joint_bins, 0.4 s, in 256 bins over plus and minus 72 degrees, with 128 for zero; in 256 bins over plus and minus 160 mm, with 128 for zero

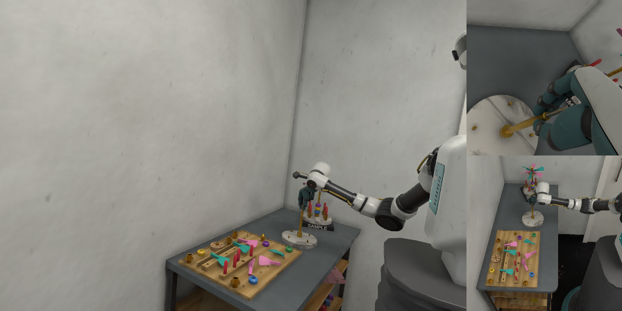R joints 19 42 90 12 -86 54, 473 -561 173, 1 1 -100, 54 -84 0, 3, tips 15 39 123, 23 56 124, 7 58 125, -10 43 56, -22 42 51. Torso joints 456. Base. Camera 205 742 545, 46 -88 -12, -88 -47 9

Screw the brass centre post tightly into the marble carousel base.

158 107 89 86 100 176 0 128 123 131 129 129 129 128 130 129 128 128 128 128 128 128 128 128 128 128
